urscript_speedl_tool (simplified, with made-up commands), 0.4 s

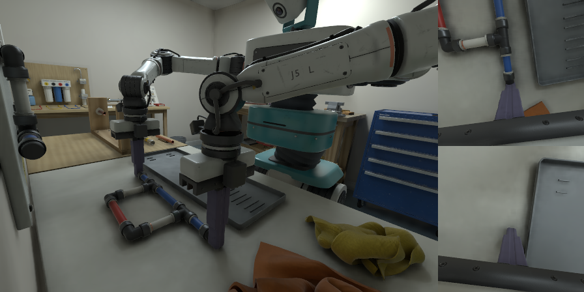R -240 266 597, 0 100 1, 75 0 66, 0. L 9 266 316, 0 100 -1, 75 0 66, 0. Base. Camera 282, 1 27 96, 100 -5 0

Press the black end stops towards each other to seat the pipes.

right: speedl(in_tool([0.005, 0.000, 0.000, 0.00, 0.00, 0.00]), a=5)
right: rq_move(254)
left: speedl(in_tool([-0.006, 0.000, 0.000, 0.00, 0.00, 0.00]), a=5)
left: rq_move(255)
set_base([0.000, 0.000, 0.000])
